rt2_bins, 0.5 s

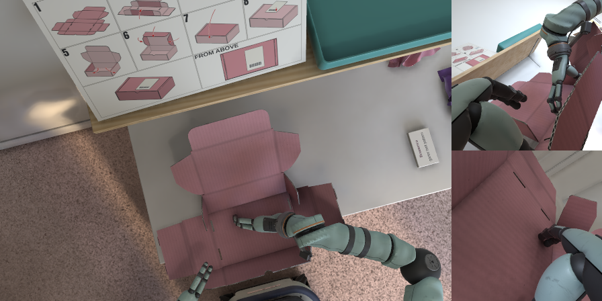R 551 -25 -3, 19 -3 -98, 22 98 1, 81, tips 13 -31 89, 18 110 90, 4 111 91. L 447 167 60, 48 -49 -73, -52 51 -69, 81, tips 12 11 103, 18 -89 104, 4 -90 105. Base. Camera 647 51 1184, 9 -2 -100, -25 -97 0

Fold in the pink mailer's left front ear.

0 128 128 128 128 128 128 0 128 128 128 128 128 128 128 128 128 157 91 150 124 122 89 0 128 128 128 128 128 128 128 128 128 128 128 128
